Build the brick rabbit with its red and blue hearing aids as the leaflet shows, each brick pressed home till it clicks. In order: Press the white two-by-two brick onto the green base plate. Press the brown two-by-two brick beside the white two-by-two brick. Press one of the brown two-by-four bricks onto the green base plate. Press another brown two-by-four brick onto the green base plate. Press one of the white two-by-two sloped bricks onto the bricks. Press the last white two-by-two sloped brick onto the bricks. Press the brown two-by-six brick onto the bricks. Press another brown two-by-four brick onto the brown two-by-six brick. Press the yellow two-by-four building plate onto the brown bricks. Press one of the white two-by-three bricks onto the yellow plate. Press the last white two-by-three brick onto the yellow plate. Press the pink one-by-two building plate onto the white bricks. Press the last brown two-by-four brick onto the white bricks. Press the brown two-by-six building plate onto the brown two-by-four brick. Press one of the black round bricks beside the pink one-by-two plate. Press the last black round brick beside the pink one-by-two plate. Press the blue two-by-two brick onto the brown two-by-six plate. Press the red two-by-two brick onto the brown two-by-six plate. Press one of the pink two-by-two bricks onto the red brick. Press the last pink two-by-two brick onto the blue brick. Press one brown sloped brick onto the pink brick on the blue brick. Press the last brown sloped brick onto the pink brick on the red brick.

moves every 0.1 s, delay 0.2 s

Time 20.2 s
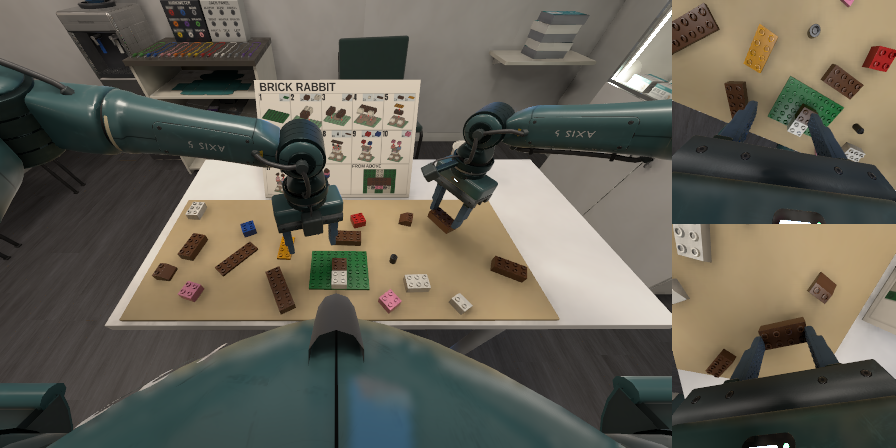C549 R559604345500600499457501590057e609524296 L486599324500600500595500532071e414526309 E500549

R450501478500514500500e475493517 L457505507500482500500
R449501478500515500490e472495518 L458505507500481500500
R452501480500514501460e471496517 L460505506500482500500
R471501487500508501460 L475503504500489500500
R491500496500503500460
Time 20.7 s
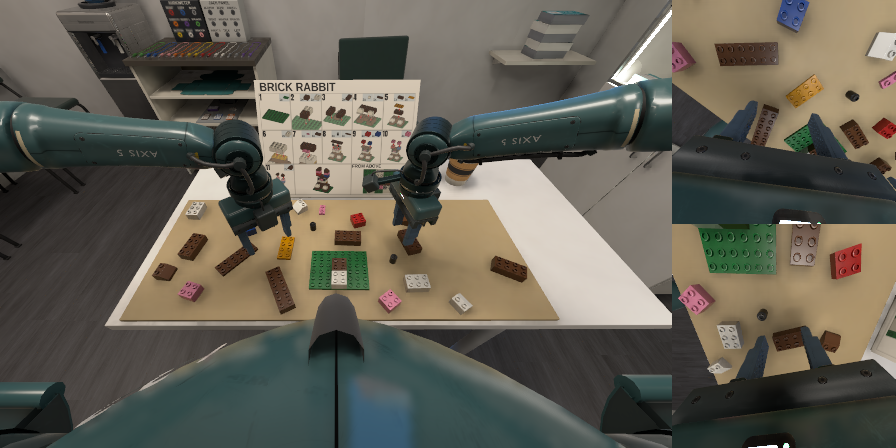C549 R533605334501600499481501598047e596521305 L463602328501600500578500562071e396528299 E500549

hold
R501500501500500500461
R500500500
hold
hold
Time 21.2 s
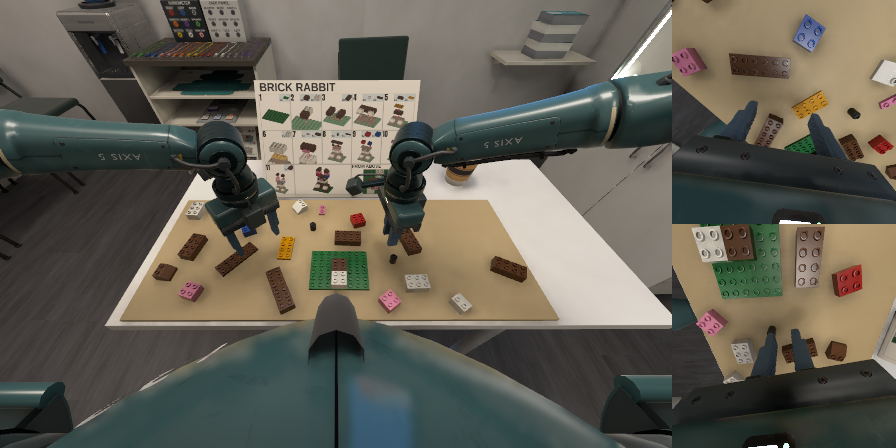C549 R530605333501600499484501599012e594521306 L461602328500600500576500565071e395528298 E500549

R505501502500499500540
R511502505500498500540
R520504509500496500540
R528506512500495500540
R530508513499495500540
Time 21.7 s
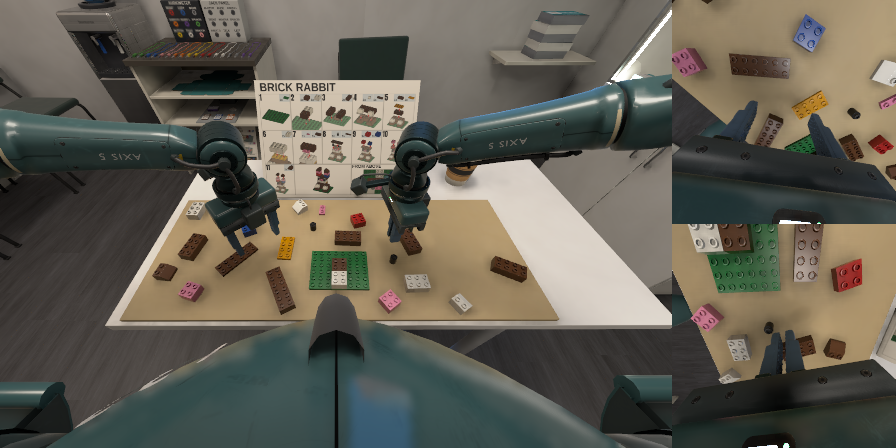C549 R535606335501600499480501598015e597522304 L461602329500600500576500565071e395528298 E500549

R526509511499495500540
R515509507500497500538
R506507503
R501504501
hold
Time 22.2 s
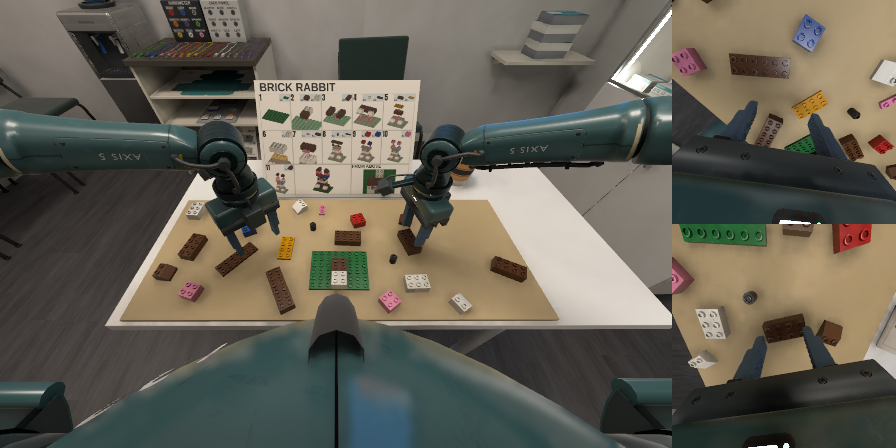C549 R545610339500600499474501597060e602525301 L461602329500600500576500565071e395528298 E500549

hold
hold
R500506500
R500510500500499500500
R500510500
R500506500
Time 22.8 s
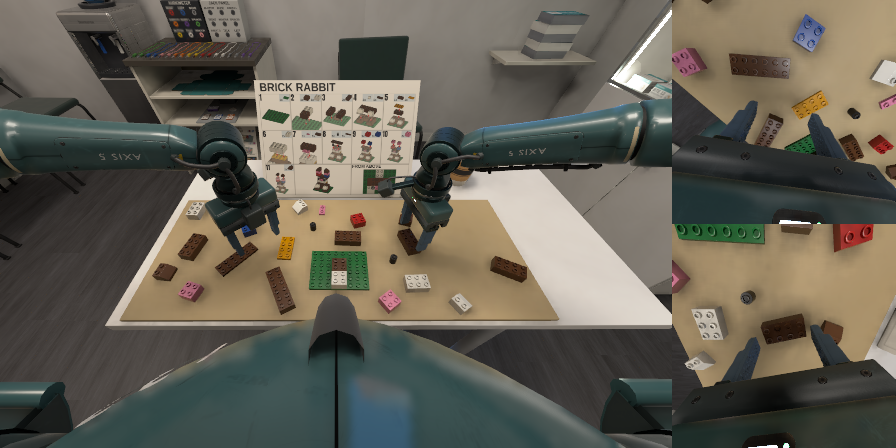C549 R545612339500600499474501597071e602526302 L461602329500600500576500565071e395528298 E500549

R500504500
hold
hold
R500500500500500500460
R500500500500500500460
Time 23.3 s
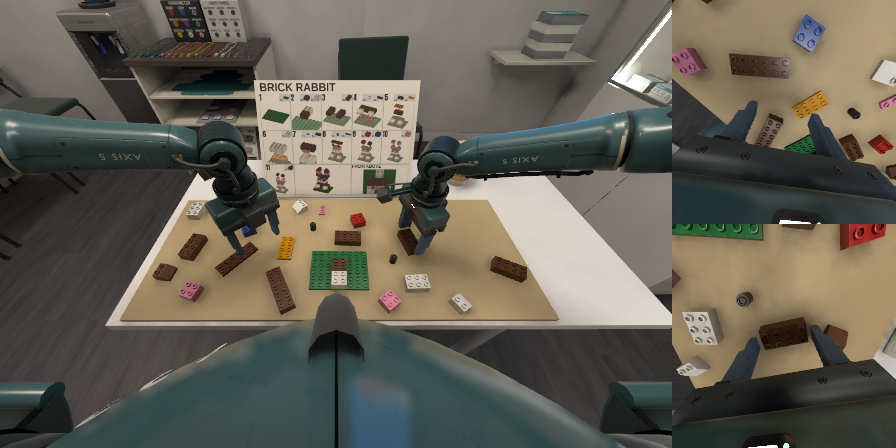C549 R545615339500600499473501596071e602527302 L461602328500600500576500565071e395528298 E500549

R500500500500500500460
R500500500500500500460
R500500500500500500490
R500500499500500500490
R500500499500500500490
R500500500
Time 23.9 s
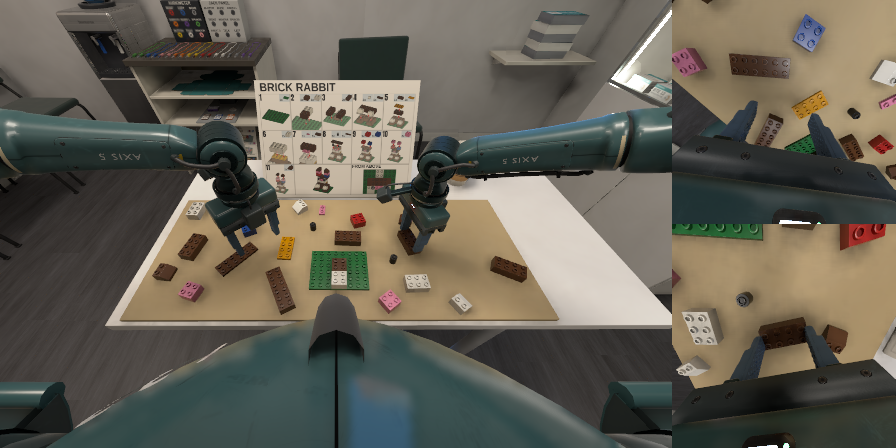C549 R545615339500600499473501596057e602527302 L461602328500600500576500565071e395528298 E500549

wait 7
R501500500
hold
hold
hold
R500497500 L495501501500498500500
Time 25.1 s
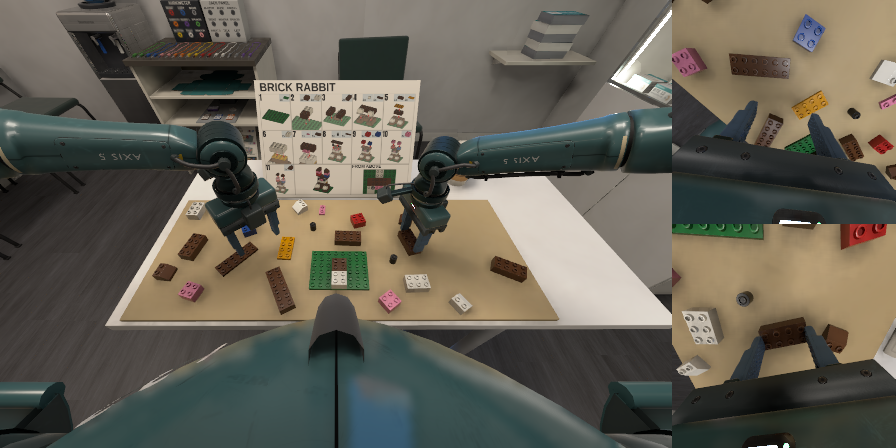C549 R546615339500600499473501596057e602527302 L461602328500600500576500565071e395528298 E500549

R499493500 L488502502500495500500
R494483497500502500500 L477503503500490500500
R486474493500504500500e495483500 L468504505500486500500
R471477487500507500500 L462504506500483500500
R457488482500510500500 L460505507500482500500
R449497479500512500500 L459505507500482500500
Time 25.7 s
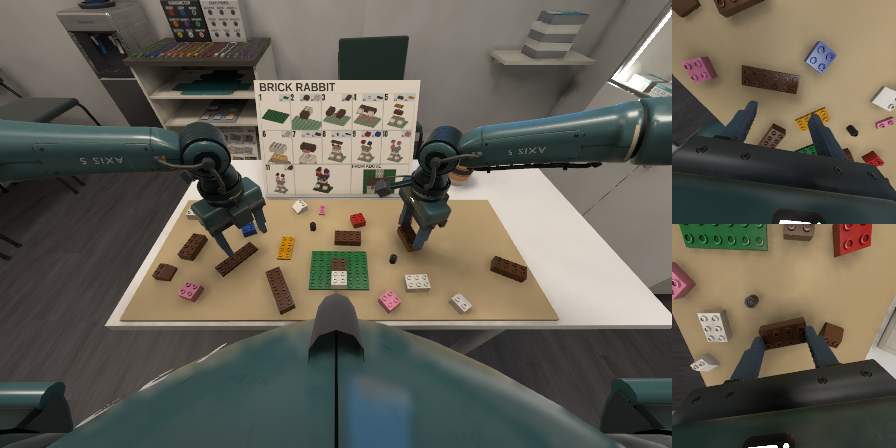C549 R542607338500600499477501597057e600522302 L451603330500600500565500576071e387530291 E500549

R449502478500513500500 L458505507500482500500
R454506479500512500500 L458505506500482500500
R462510483500509500500e467501513 L460506506500483500500e489501481
R476512490500505501500 L464506506500484501500
R490511496 L469506506500486501500
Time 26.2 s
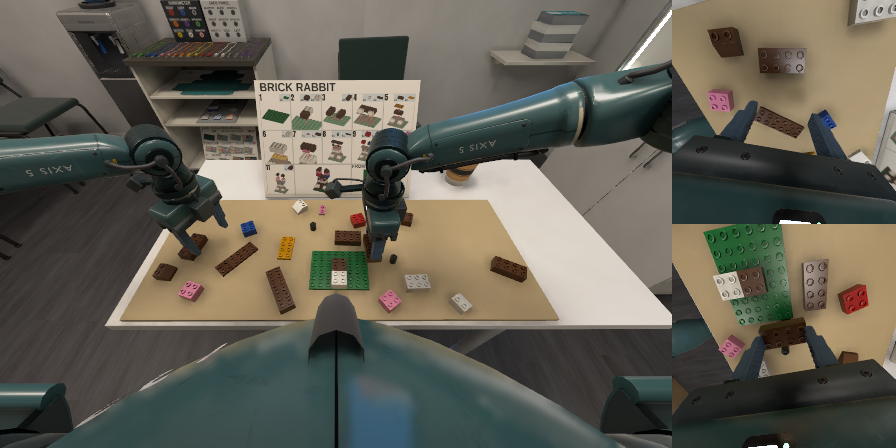C549 R517607327501600499498501600057e582521311 L429606334501600500536500593071e378532280 E500549

R499507499 L480507504500492500500
L491508502
hold
L499502500
L500500500
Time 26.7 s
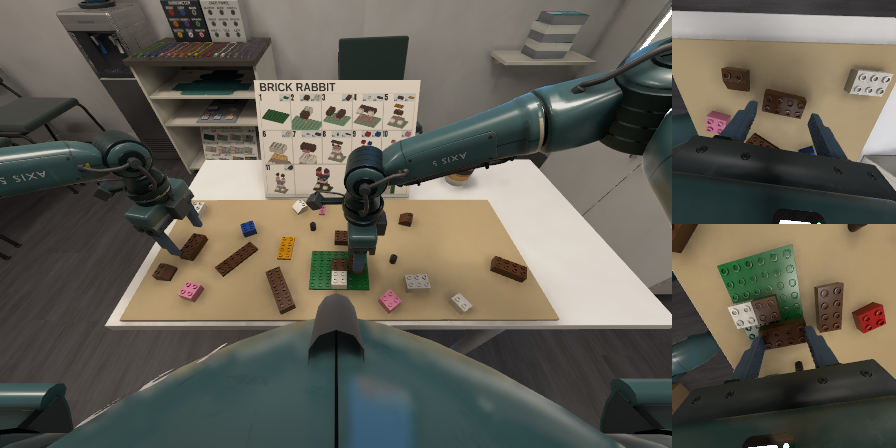C549 R512610325500600499501501600057e579523312 L418610336501600500521500598071e376533276 E500549

hold
R499501501 L501501500
R498504501 L501505500
R497508501500501500500 L500510500
R496506501 L500510500
R495502501 L500507500
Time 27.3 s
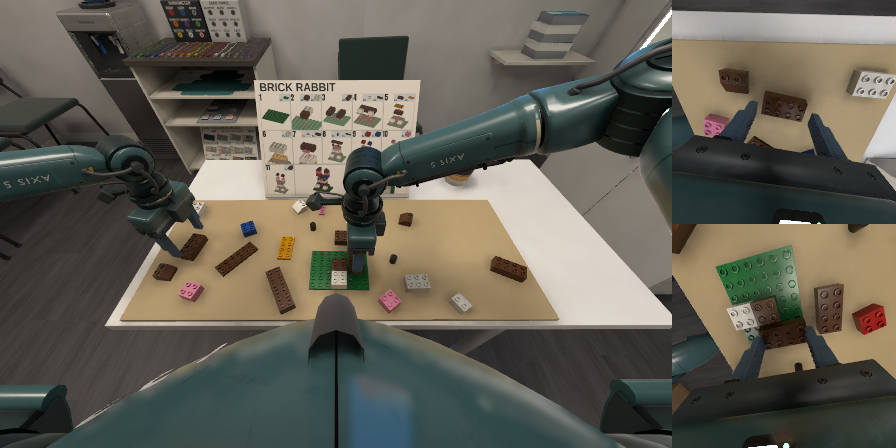C549 R512612325500600499501501600057e578524312 L418612336501600500521500598071e377534277 E500549

R496501499
L500501500500500500460
R501500499 L500500500500500500460
R504501500 L500500500500500500460
R503505501 L500500500500500500460
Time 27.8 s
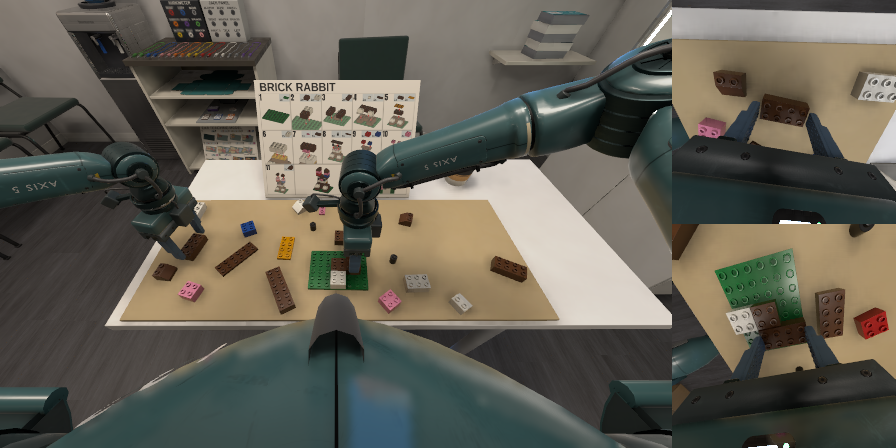C549 R511612325500600499502501600057e577524313 L418614336501600500521500598057e377534277 E500549

R501510501 L500500500500500500490
R500513501 L500500501500500500490
R500516501 L500501501500500500490
hold
hold
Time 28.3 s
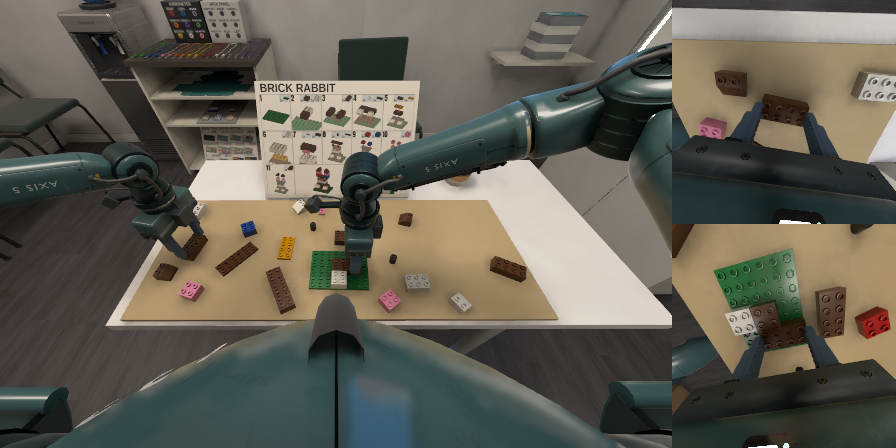C549 R511613326500600499502501600057e577525313 L418614336501600500521500598057e377535278 E500549

R500508501
R500503500
R500502500
hold
hold
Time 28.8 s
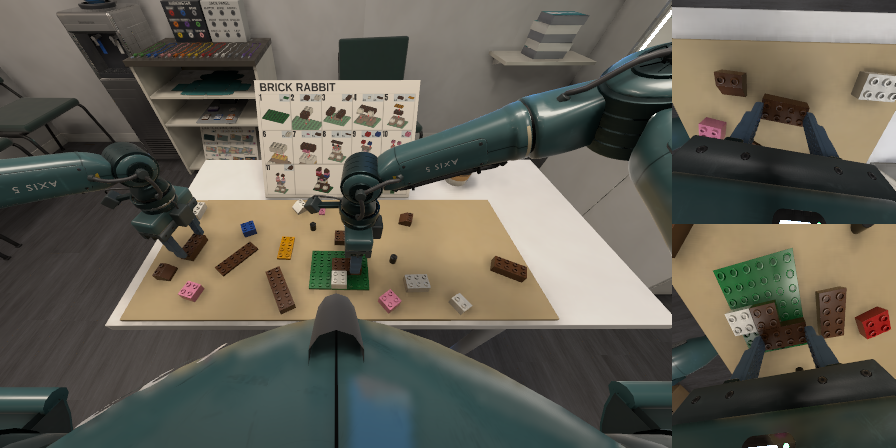C549 R511613325500600499502501600057e578524313 L418614336501600500521500598057e377534277 E500549

R500502501500500500510
R500502501500500500509
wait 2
R500501499 L500499500
R500499499 L500497500
R503493497499501500500 L503490500
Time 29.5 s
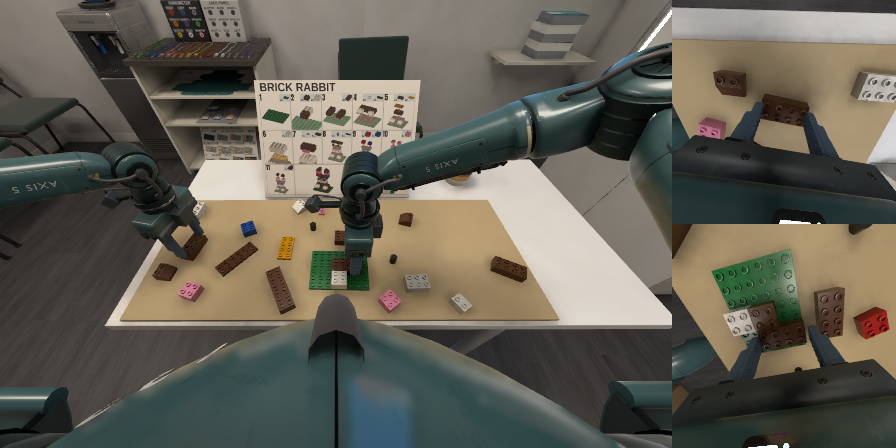C549 R511613325500600499502501600065e578525313 L418614336501600500521500598057e377534277 E500549

R507483496500504500500 L507479499
R513481494500512500500 L518475497500498500500
R519487492500524500500e517486491 L534480495500497500500
R522495490500533500480 L547489494500497500500e515491522
R524499489500536500500 L553496494500497500500
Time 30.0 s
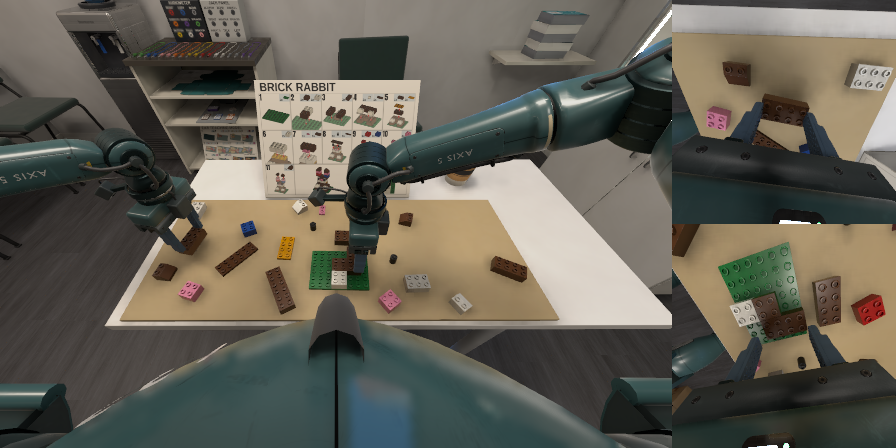C549 R515607323500600499514501599066e584520310 L423605335501600500519499598057e378532279 E500549

R524501489500535500500 L554500493500496500500
R524501489500535499500 L554502493500496500500
R524501489500536499500 L554502493500496500500
R524501489500536500500 L554501493500496500500e532497530
R524501490500535500500 L554501493500496499500e536496529
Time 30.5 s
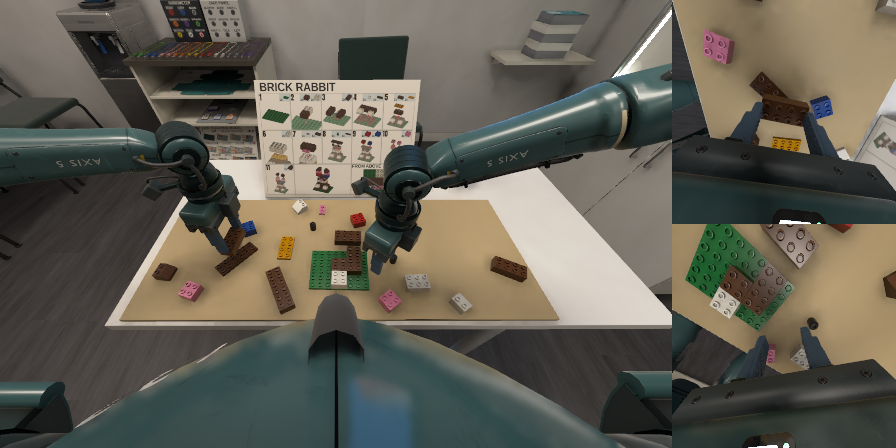C549 R528606318500600499571501571046e595517304 L451604331500600500513500599057e391530294 E500549

R524502489500535500500 L554501493500496499500
R523502489500535500500 L554502493500496499500
R523501489500536500500e524508483 L554501493500497500500
R524500489500536499500e526510481 L550503494500497500500
R524501489499536499500e525510480 L543507494500497500500
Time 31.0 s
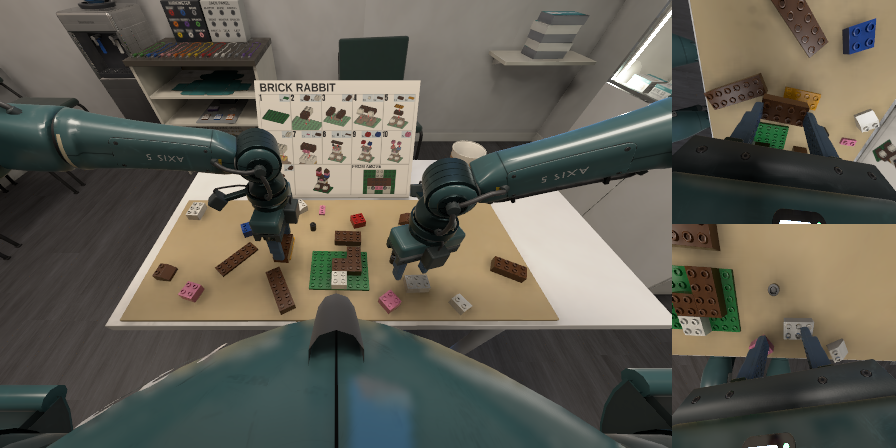C549 R540607312499600499599501514046e607518296 L479605327501600500506500600057e412529309 E500549

R524501489500535500500e526515477 L530510496500498499500
R524501489500535500500e526514475 L514511498
R524501489500535500500 L504509499
R523502489500535499500e522514473
R522502490500534500500e520516472
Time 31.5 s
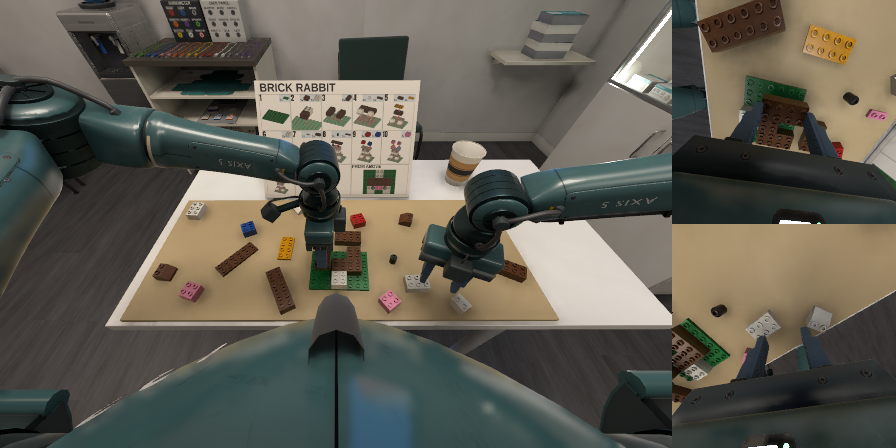C549 R553608306500600499587500451046e621525283 L495609325501600499502501600057e424533313 E500549

R522503491500531500500e518514472
R516504493500522500500
R509507496500510499500
R504507498
hold
